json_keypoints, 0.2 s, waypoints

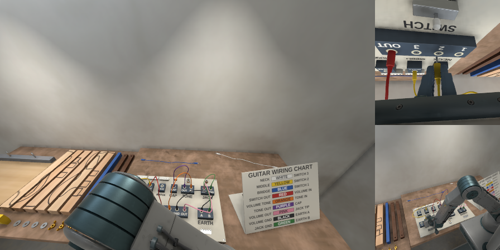R 330 453 78, 70 18 -69, -25 97 -1, 10. Base. Camera 13 155 769, 85 5 -53, 6 -100 0
{"arm": {"points": [245.8, 431.4, 160.5, 334.1, 437.9, 78.2, 326.5, 467.1, 77.9]}, "base": [0.0, 0.0, 0.000]}

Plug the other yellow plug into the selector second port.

{"arm": {"points": [245.1, 435.7, 156.9, 332.6, 447.0, 75.0, 327.5, 466.6, 74.7]}}
